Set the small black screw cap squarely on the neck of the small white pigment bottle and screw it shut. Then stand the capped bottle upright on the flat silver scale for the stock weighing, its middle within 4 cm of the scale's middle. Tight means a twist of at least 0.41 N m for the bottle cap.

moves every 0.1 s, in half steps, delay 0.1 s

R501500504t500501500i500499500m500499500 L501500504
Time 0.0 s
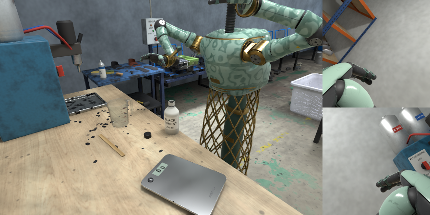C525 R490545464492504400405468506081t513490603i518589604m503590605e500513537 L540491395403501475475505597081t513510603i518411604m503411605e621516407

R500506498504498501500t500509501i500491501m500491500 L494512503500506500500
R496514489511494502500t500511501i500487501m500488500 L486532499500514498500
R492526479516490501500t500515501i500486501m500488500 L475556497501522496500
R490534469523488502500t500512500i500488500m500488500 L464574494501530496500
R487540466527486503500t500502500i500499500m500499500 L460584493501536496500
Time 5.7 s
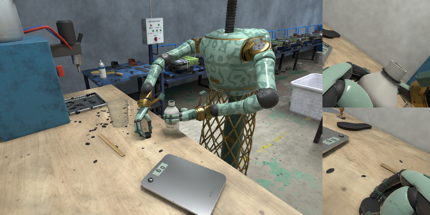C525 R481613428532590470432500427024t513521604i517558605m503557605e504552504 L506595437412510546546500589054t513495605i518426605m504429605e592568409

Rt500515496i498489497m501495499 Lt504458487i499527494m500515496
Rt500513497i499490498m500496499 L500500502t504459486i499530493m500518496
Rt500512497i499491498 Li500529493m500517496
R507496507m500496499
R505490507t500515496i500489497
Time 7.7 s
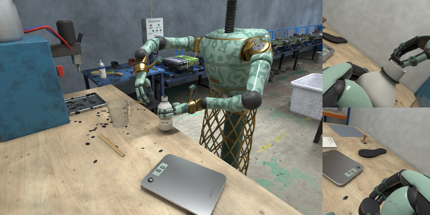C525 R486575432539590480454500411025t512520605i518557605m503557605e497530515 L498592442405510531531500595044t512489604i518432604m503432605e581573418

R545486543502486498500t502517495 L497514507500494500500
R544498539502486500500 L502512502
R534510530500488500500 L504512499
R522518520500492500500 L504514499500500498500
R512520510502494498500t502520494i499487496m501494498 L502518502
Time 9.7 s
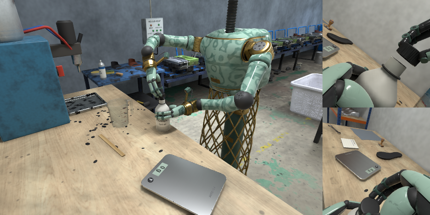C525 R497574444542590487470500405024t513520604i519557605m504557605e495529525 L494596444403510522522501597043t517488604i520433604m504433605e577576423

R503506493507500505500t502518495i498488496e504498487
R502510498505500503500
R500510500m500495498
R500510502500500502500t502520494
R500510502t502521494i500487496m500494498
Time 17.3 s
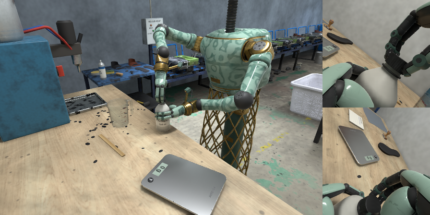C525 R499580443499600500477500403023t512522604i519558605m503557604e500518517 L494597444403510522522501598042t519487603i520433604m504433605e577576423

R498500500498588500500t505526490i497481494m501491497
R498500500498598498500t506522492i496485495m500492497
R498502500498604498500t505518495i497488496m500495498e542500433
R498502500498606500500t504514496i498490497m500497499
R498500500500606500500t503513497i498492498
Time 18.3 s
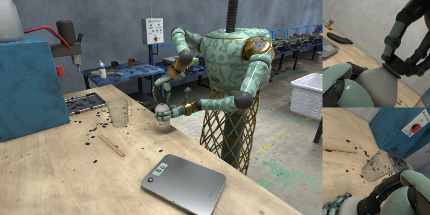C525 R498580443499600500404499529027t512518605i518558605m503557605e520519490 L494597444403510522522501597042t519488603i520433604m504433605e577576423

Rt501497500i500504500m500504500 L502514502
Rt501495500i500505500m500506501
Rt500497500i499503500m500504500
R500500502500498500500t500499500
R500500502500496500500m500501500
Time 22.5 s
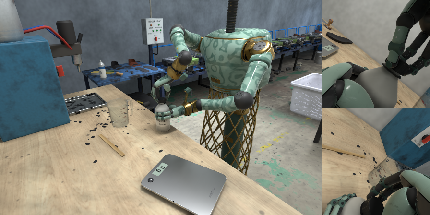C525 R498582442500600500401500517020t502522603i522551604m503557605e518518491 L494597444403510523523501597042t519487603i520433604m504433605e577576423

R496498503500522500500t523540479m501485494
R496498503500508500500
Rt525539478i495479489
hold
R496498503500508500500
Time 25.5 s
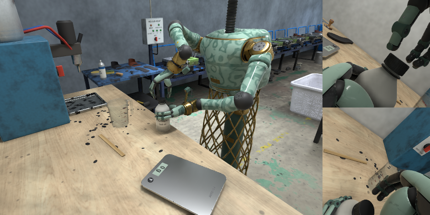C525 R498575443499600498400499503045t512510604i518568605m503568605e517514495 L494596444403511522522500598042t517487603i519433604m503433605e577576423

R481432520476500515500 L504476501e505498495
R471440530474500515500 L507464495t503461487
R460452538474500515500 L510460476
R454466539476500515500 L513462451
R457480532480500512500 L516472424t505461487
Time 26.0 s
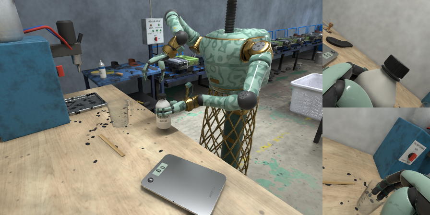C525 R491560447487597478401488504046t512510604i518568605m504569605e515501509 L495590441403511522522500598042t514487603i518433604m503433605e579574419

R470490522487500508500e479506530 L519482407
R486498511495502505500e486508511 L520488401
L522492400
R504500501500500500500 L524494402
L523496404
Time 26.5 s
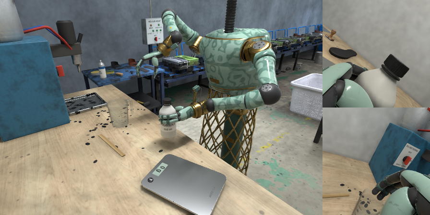C525 R483557451481593468402482506046t512510604i518568605m504569605e511500517 L500585414403511522522500597042t515487603i518433604m503433605e592563407

L521498405
L521498405t505461487m501514496
L521498405e518496497
L521498405
L521502405
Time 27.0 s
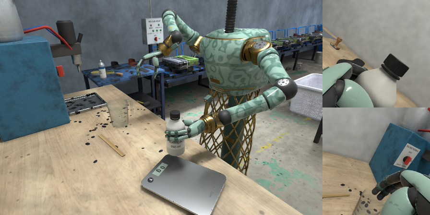C525 R483556451481593467402482506046t512510604i518568605m504569605e511500517 L506585386403511522523500597042t517487603i518433604m503433605e601558403

L520506409
L518510423
L514512443
L508518468
L504520489
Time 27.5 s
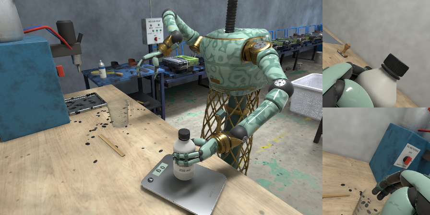C525 R484556451481593468402482506046t512510604i518568605m504569605e511500517 L510588364403511522522500598042t517487603i518433604m503433605e598558404

L502516500
R501500506 L501508506
L501502508500500500500
hold
hold
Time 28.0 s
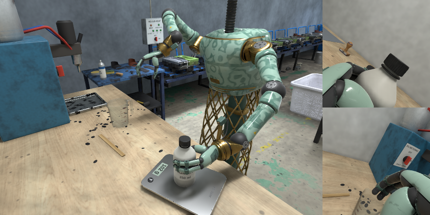C525 R483556451481593467402482506046t512510604i518568605m504569605e511500518 L510592362403511522522500598042t517487603i518433604m503433605e594560405

hold
hold
hold
R501500506
hold
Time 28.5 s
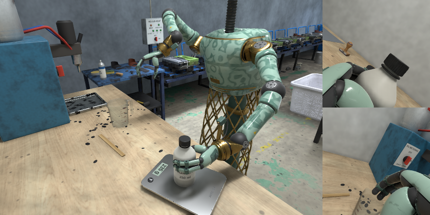C525 R483556451481593467402482506046t512510604i518568605m504569605e511500518 L510592362403511522522500598042t517487603i519433604m503433605e593560405

R501500506
L503498507
hold
Lt504464489i499524495m500513497
Lt502483497i499511499m500506499
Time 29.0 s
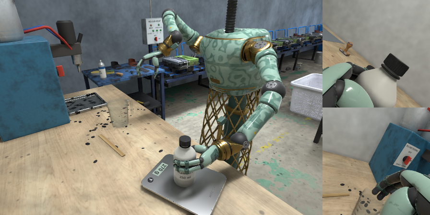C525 R483556452481593467402482506046t512510604i518568605m504569605e511500518 L510592362403511522522500598042t517487603i519433604m503433605e594560405

Lt500501500i500500501m500499500
Lt500502500i500499500m500498500
Lt500502500i500498500m500497500
Lt500502500i500497500m500496500
Lt498509501i499491501m500491500
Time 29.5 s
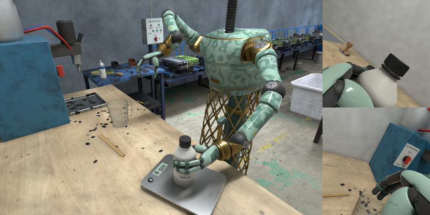C525 R483556452481593467402482506046t512510604i518568605m504569605e511500518 L510592362403511522522500598049t517491603i519429604m503430605e594560405

Lt496517501i499486501m500487500
Lt496513501i499488500
Lt497506500i499495500
Lt499501500i500499500m500496500
L513496506t499505499i500496499m500493500
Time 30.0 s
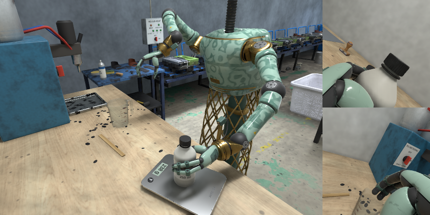C525 R483556452481593468402482506046t512510604i518568605m504569605e511500518 L510592362403511522522500598077t514506605i518415605m503417606e594560405

L527494501
L546490497
L566486494
L579476489i500499500
L587464486
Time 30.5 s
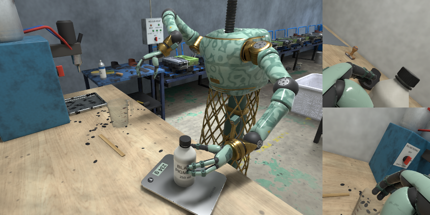C525 R483556452481593467402482506046t512510604i518568605m504569605e511500518 L520591360403511522522500598081t513510603i518412604m503411606e602557403

L577462490
L556464496
L531474500
L511490502
L501498504
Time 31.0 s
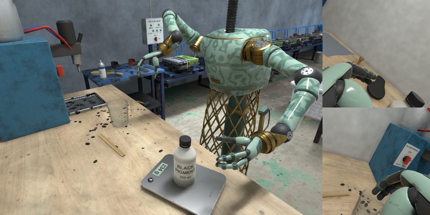C525 R484556452481593467402482506046t512510604i518568605m504569605e511500518 L538582357403511522522500598081t513511603i518411604m503411606e617549402

hold
hold
hold
hold
L501496508
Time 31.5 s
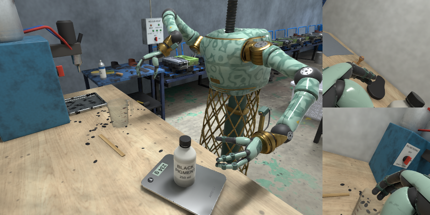C525 R483556452481593468402482506046t512510604i518568605m504569605e511500518 L537582356403511522522500598081t513511603i518411604m503411606e617549402

hold
L501498506
hold
hold
hold
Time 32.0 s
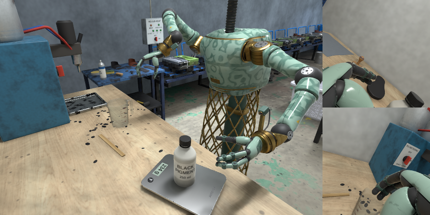C525 R483556452481593467402482506046t512510604i518568605m504569605e511500518 L537582357403511522522500598081t513511603i518411604m503411606e617548402

hold
hold
hold
hold
hold
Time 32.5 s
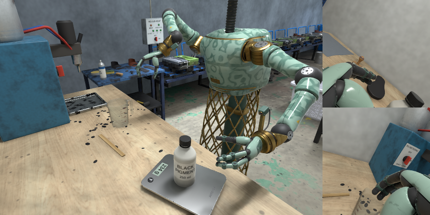C525 R483556452481593467402482506046t512510604i518568605m504569605e511500518 L537582357403511522522500598081t513511603i518411604m503411606e617548402

done
